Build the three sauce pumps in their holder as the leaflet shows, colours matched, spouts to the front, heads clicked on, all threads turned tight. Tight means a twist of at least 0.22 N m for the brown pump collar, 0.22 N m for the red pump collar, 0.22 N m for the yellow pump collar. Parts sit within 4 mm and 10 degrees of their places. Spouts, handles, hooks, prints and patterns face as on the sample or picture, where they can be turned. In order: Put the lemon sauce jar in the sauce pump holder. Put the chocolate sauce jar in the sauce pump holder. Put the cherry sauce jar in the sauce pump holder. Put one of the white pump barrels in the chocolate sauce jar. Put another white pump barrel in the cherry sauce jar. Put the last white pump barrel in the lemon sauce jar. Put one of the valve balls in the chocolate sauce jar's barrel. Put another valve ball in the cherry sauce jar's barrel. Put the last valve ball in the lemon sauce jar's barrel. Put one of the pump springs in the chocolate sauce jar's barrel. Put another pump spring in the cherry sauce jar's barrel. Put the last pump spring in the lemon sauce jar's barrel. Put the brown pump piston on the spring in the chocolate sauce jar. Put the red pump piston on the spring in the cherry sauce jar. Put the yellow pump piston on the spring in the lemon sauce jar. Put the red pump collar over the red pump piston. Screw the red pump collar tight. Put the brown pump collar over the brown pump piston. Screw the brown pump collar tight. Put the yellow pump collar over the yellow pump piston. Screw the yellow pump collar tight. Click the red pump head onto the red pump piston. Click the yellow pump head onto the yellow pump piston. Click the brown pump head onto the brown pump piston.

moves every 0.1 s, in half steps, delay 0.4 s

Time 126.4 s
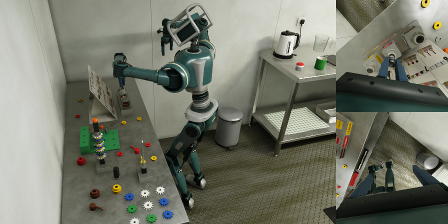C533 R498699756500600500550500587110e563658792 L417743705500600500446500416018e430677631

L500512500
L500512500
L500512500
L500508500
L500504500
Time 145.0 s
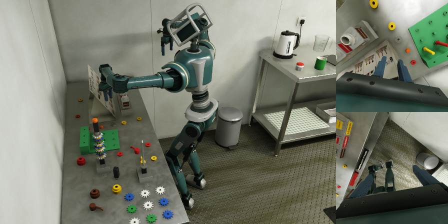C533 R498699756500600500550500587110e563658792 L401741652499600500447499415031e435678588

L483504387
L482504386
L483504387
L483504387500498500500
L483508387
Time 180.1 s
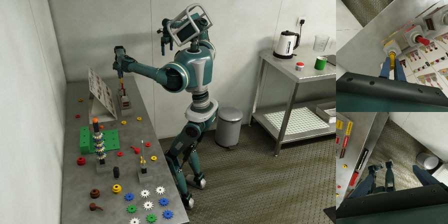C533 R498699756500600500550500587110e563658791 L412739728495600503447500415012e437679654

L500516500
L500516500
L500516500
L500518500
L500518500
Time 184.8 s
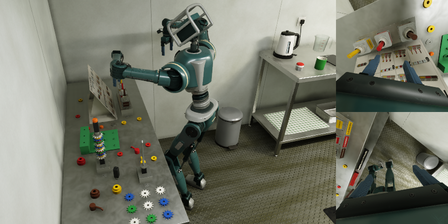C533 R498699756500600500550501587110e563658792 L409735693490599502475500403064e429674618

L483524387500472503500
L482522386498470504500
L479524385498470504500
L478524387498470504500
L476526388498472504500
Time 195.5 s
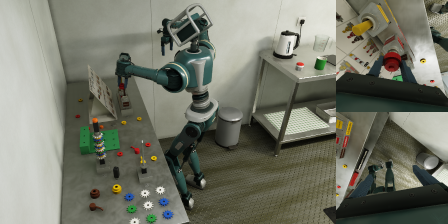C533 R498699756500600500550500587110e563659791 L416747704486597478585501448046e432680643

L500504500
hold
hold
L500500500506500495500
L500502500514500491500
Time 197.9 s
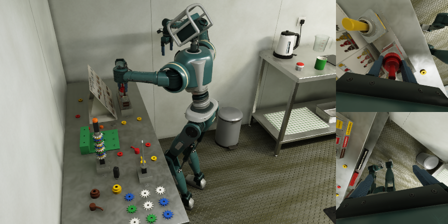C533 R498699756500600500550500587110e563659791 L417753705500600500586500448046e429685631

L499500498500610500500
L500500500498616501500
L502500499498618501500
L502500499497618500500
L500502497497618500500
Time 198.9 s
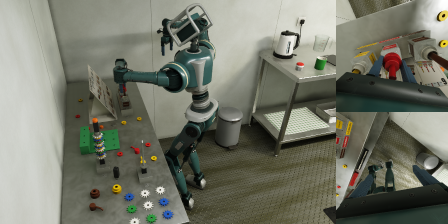C533 R498699756500600500550500587110e563658792 L417753705500600500458500409046e429686631

L499502498499614498500
L500502500497616500500
L502502499498616501500
L502502499498616501500
L500502497499618498500
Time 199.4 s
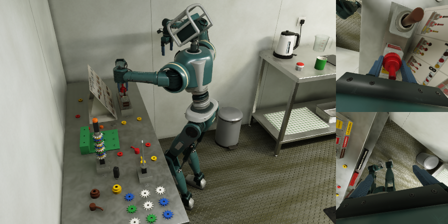C533 R498699756500600500550500587110e563659791 L417753705500600501402500479046e429686631

L499502498497618500500
L499502498497616500500
L500502500497616500500
L502500499499616498500e500492500
L500500497499616498500
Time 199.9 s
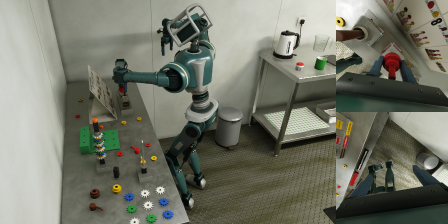C533 R498699756500600500550500587110e563659791 L417754705500600501440499580046e429687631

L499500498497616500500
L500500500498616501500
L500500500498616501500
L500500500500610500511
L500500500499570498500
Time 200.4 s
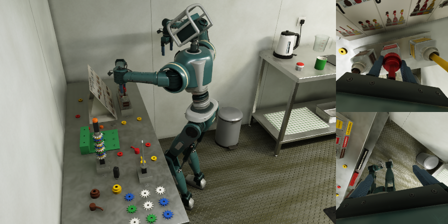C533 R498699756500600500550500587110e563659791 L418754705500600501529499596046e429686631

hold
L500500500498506501500
L500500500500492503500
L500500500500450500500
L500500500502406499500
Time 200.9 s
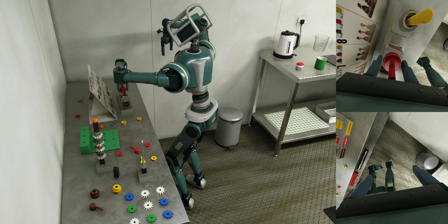C533 R498699756500600500550500587110e563659791 L417754705500600500594500535057e429687631

L500500500500380500500
L500500500500376500500
L500500500500374500500
L500500500501376502500e500494503
L500500500501376502500
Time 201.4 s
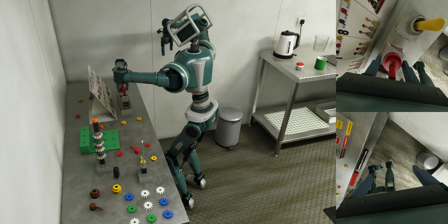C533 R498699756500600500550500587110e563659791 L417754705500600500578500562057e429687631

L500500500501376502500
L500502500502374499500
L500500500502376499500
L500500500500378500500
L500500500500376500500e500494500
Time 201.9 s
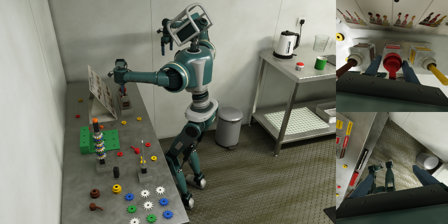C533 R498699756500600500549500587110e563658792 L417754705499600500480500598057e429687631

L500500500500376500500
L500500500501374502500
L500498500501378502500
L500498500500376500500
L500500500500376500500
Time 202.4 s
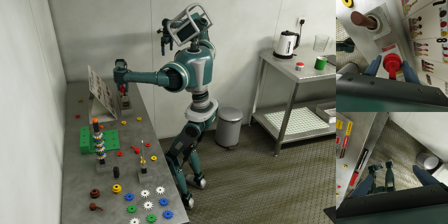C533 R498699756500600500550500587110e563659792 L417754705500600500401500514057e429686631

L501502502500376500500e500492503
L500500500501378502500
L500498500501376502500
L500500500500376500500
L500500500502384499500
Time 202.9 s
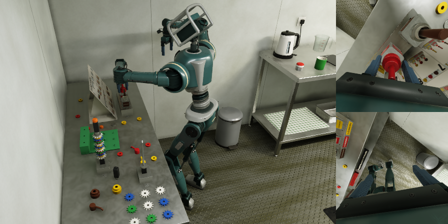C533 R498699756500600500550500587110e563659792 L417754705500600500443500418057e429686631

L500500500500424500500
L500500500500470500500
hold
hold
L499502498500502500483
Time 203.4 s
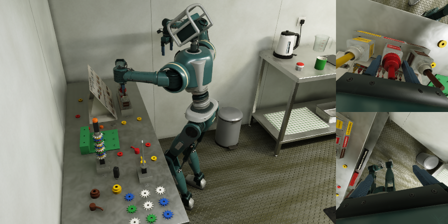C533 R498699756500600500550500587110e563659791 L417754705500600500536500407057e429685631

hold
L500500500500500500500
hold
L502500499500508500500
L502500499500550500491
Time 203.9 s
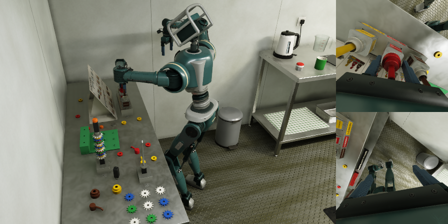C533 R498699756500600500550500587110e563659791 L417754705500600500548500412056e429685631

L500500500500594500500
L500500500497618500500
L500500500497624500500
L502500499499624498500
L502500499500624500500
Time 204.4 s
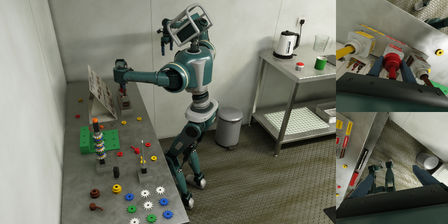C533 R498699756500600500550500587110e563659791 L417754705500600501536501407046e429686631

L500500497500626500500
L500500500497624500500e501496504
L500500500497624500500
L500500500499626498500
L500500497500626500500
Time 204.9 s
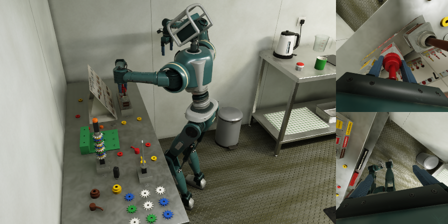C533 R498699756500600500550500587110e563659791 L418754705499600501426500432046e429687631

L500500497500624500500
L502500499497624500500
L500500500497624500500
L502500499497626500500
L500500497499624498500
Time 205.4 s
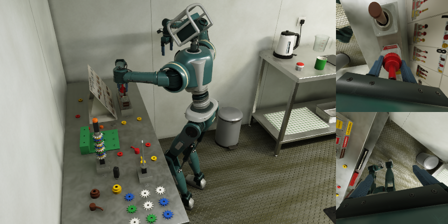C533 R498699756500600500550500587110e563658792 L417754705499600501407499536046e429687631

L500500497497626500500
L500500497497624500500e500492503
L502500499497624500500
L502500499497626500500
L499500498497626500500
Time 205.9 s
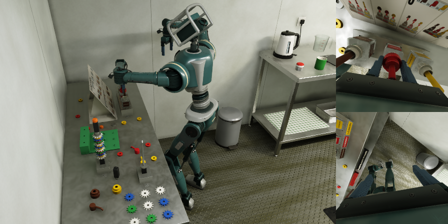C533 R498699756500600500550500587110e563658792 L417754705499600501480499598046e429688631

L499500498498616501511
L500500500498576501500
hold
L500500500500506500500
L500500500500492500500
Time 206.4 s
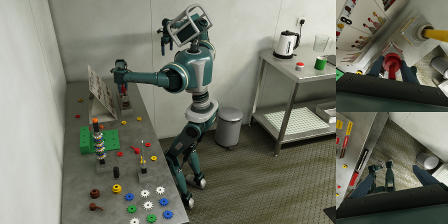C533 R498699756500600500549500587110e563659791 L417755705500600501579500562046e429687631

L500500500500450500500
L500500500500406500500
L500500500500380500500
L500500500500376500500
L500500500500376500500e500492500
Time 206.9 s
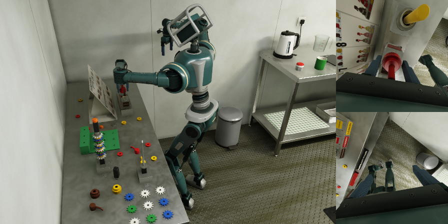C533 R498699756500600500549500587110e563659791 L418755705500600500593500537057e429688631

L500500500500376500500
L500498500501374502500
L500500500503378500500
L500500500503378500500
L500500500500376500500
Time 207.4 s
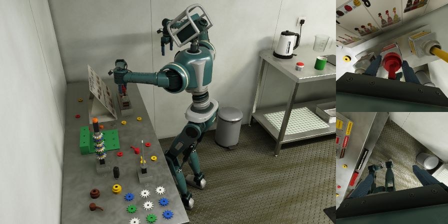C533 R498699756500600500550500587110e563659791 L418755705500600500525500597057e429687631

L500500500500374500500
L500500500500376500500
L500500500500374500500
L500500500501376502500
L500500500501376502500
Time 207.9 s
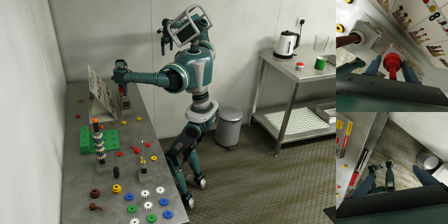C533 R498699756500600500549500587110e563659791 L417754705500600500425500566057e429687631

L500500500503376500500e498492501
L500500500502378499500
L500500500500376500500
L500502500500376500500
L500500500500374500500
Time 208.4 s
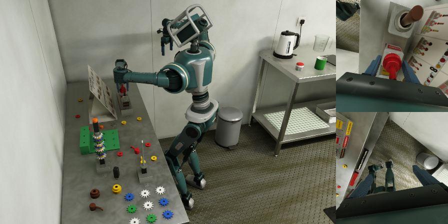C533 R498699756500600500549500587110e563659791 L417754705499600500408499461057e429687631

L500500500500374500500
L500500500500384500500
L500500500500426500500
L500500500500470500500
hold
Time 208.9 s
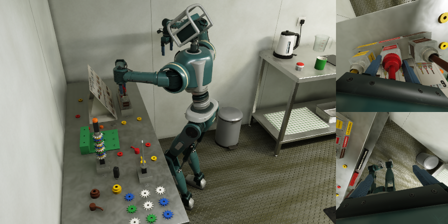C533 R498699756500600500550500587110e563659791 L417754705500600500504500400057e429686631

hold
L500500500500500500483
hold
hold
hold
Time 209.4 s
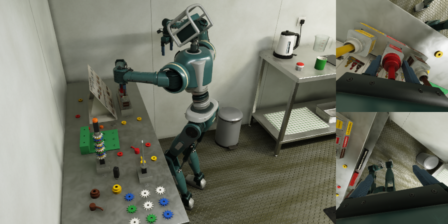C533 R498699756500600500550500587110e563659791 L417754705500600500547500412057e429686631

L502500499500508500500
L500500500500550500500
L500500500500594500490
L500500500498618501500
L502500499498624501500
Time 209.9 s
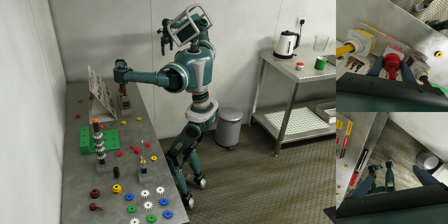C533 R498699756500600500550500587110e563659791 L417754705500600500547500412047e429686631

L502500499499624498500
L499500498499624498500e500494500
L499500498499624498500
L500500500498626501500
L502502499498626501500
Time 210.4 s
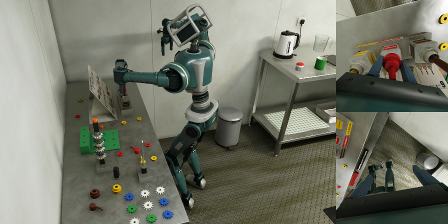C533 R498699756500600500550500587110e563659791 L418755705499600500461500408046e429687631

L502500499499624498500
L500500497499624498500
L502500499499622498500
L502500499497622500500
L500500500497624500500
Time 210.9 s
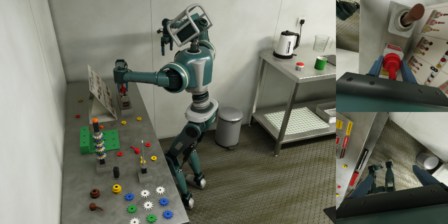C533 R498699756500600500550500587110e563659791 L417755705499600500402499483046e429687631

L499500498497626500500
L500500497497626500500
L500500497497624500500e500492500
L500500497497622500500
L500500497497624500500
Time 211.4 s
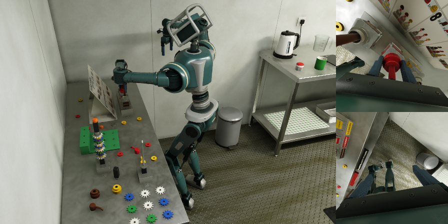C533 R498699756500600500550500587110e563659791 L417755705500600501449499586046e429688631

L500500497497622500500
L500500497497624500500
L500500497498616501510
L499500498498576501500
hold
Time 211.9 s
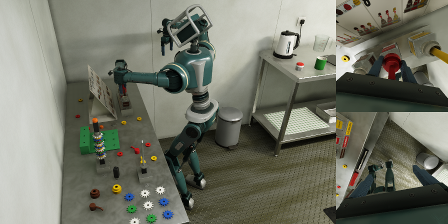C533 R498699756500600500550500587110e563659791 L417755705500600501544499590046e429687631

hold
L500500500500492500500
L500500500500452500500
L500500500500406500500
L500500500500382500500e501494504
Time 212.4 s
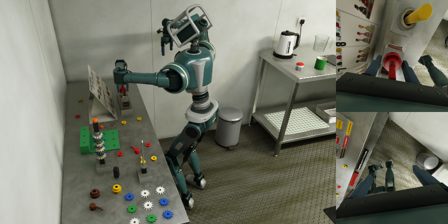C533 R498699756500600500549500587110e563659791 L417755705500600500594500533056e429688631

L500500500500378500500
L501500502500376500500
L503504500500374500500
L500498500501374502500
L500500500501374502500
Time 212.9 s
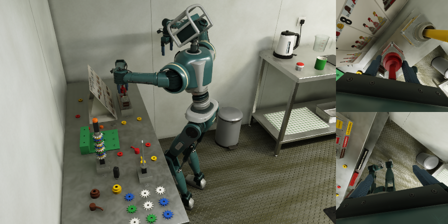C533 R498699756500600500550500587110e563657792 L417755705500600500555500584056e429687631

L500500500503376500500e499494498
L500500500502378499500
L499498498500376500500
L498498501500376500500
L498500501501376502500
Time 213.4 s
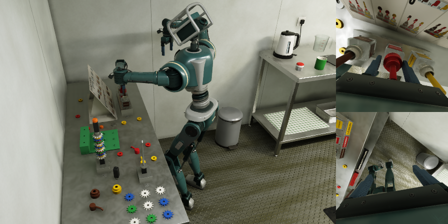C533 R498699756500600500550500587110e563658792 L418755705499600500459500591056e429688631

L500500500501376502500
L502500499500374500500
L500500500502374499500
L500500500502376499500e498492501
L500500500500376500500
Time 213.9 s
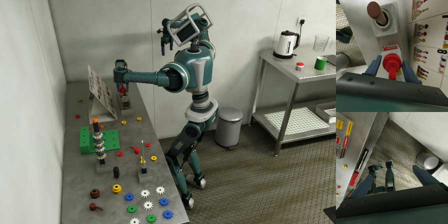C533 R498699756500600500550500587110e563658792 L417755705500600500400500504056e429687631

L500500500500376500500
L500500500500376500500
L500500500500374500500
L500500500500384500500
L500500500500426500500
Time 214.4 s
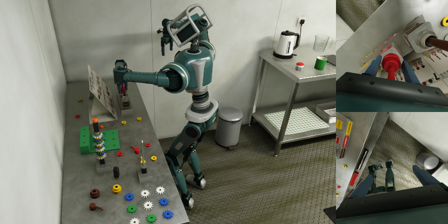C533 R498700756500600500550500587110e563659791 L417755705500600500452500412056e429686631

hold
hold
L500500500500500500500
hold
hold
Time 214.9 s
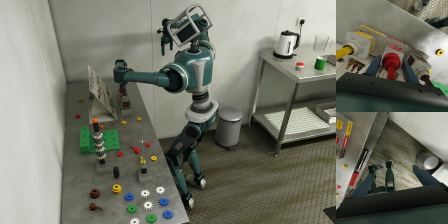C533 R498699756500600500549500587110e563659791 L417755705500600500546500411056e429686631

L500500500500500500484
hold
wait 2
L500500500500508500500
L500502500500550500500
L500502500498594501490
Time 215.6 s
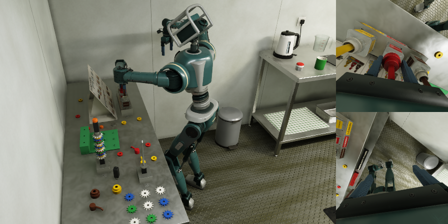C533 R498699756500600500550500587110e563659791 L417755705500600500548500412047e429686631

L502502499498618501500
L502502499500622500500
L500502497499624498500
L500502497499624498500
L500502500497624500500e502496499
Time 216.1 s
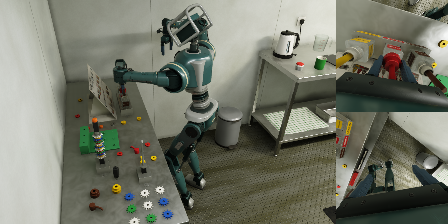C533 R498699756500600500550500587110e563659791 L417755705500600500516500401046e429687631

L500502500498624501500
L500502500499624498500
L500502497499626498500
L500502497499624498500
L502502499499624498500
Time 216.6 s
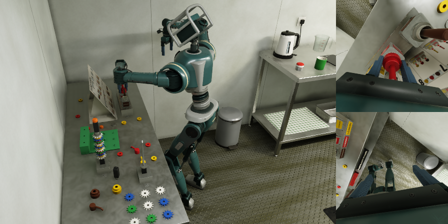C533 R498699756500600500549500587110e563659791 L417755705500600500419500441046e429687631

L502502499497624500500
L502502499497624500500
L500500497499624498500
L500500497499624498500e500496503
L502500499497624500500
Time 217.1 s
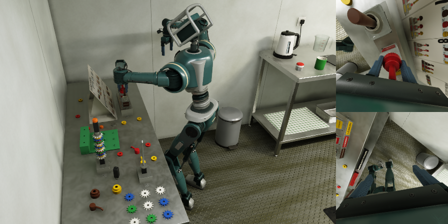C533 R498699756500600500550500587110e563659791 L417755705499600501417499555046e429688631

L502500499497618500500
L500500497497592500500
L499500498497562500500
L499500498497544500500
L500500497498540501500
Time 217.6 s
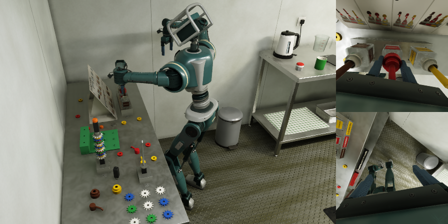C533 R498699756500600500549500587110e563658792 L417755705499600501501499600046e429687631

L500500497498540501500
L500500497498542501500
L499500498497544500500
L500500500500488500500
hold
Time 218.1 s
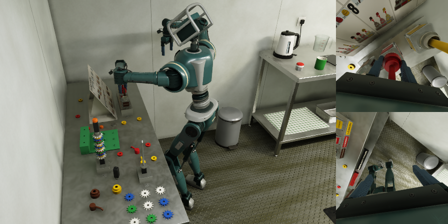C533 R498699756500600500550500587110e563658792 L418755705500600501559499580046e429688631

hold
hold
hold
L500500500500508500500
L500500500500518500500
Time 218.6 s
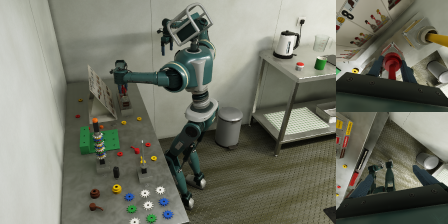C533 R498699756500600500550500587110e563658792 L418755705500600501563499577046e429688631

hold
L500498500498506501500
hold
hold
hold
hold
